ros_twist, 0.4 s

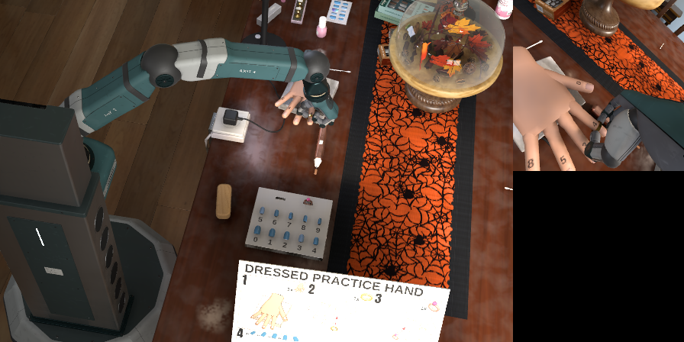R 286 -593 56, 6 47 -88, 0 -88 -47, 9, tips 18 29 106, 18 63 107, 6 43 69. Base. Camera -1002 -633 1615, 58 8 -81, 17 -99 2

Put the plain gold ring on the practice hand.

twist: {linear: {x: 0.006, y: 0.000, z: 0.000}, angular: {x: 0.00, y: 0.00, z: 0.00}}
gripper: {position: 0.007}
thumb: {thumb_x: 0.000, thumb_y: 0.000, thumb_z: 0.000}
index: {index_x: 0.000, index_y: 0.000, index_z: 0.000}
middle: {middle_x: 0.000, middle_y: 0.000, middle_z: 0.000}
cmd_vel: {linear: {x: 0.000, y: 0.000}, angular: {z: 0.000}}
